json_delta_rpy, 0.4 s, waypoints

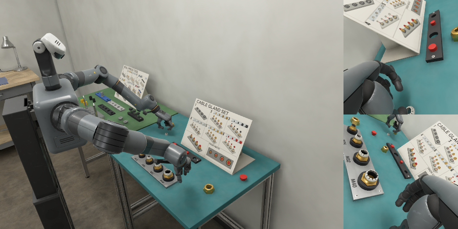R 480 -302 113, 0 0 -100, 65 76 0, 37, tips 17 20 124, 26 73 125, 6 73 125, -13 40 67. L 640 249 47, 1 0 -100, -75 67 -1, 15, tips 17 -24 108, 26 -68 109, 6 -44 75, -13 -40 67. Base. Camera 68 -1247 959, 34 82 -45, 90 -42 -9

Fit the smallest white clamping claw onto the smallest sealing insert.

{"right": {"position": {"x": -0.3, "y": 0.0, "z": 0.0}, "thumb": {"thumb_x": -0.2, "thumb_y": -0.7, "thumb_z": -0.1}, "index": {"index_x": 0.1, "index_y": -0.1, "index_z": 0.0}, "middle": {"middle_x": 0.0, "middle_y": 0.5, "middle_z": 0.1}, "ring": {"ring_x": 0.0, "ring_y": 0.0, "ring_z": 0.1}}, "left": {"position": {"x": 8.0, "y": 10.6, "z": -3.7}, "rotation": {"roll": 0.3, "pitch": 0.1, "yaw": 2.5}, "grip": 0.17, "thumb": {"thumb_x": 0.1, "thumb_y": 0.1, "thumb_z": 0.1}, "index": {"index_x": -0.5, "index_y": 0.1, "index_z": -0.1}, "middle": {"middle_x": 0.0, "middle_y": -0.1, "middle_z": -0.5}, "ring": {"ring_x": 0.0, "ring_y": 0.0, "ring_z": 0.1}}}
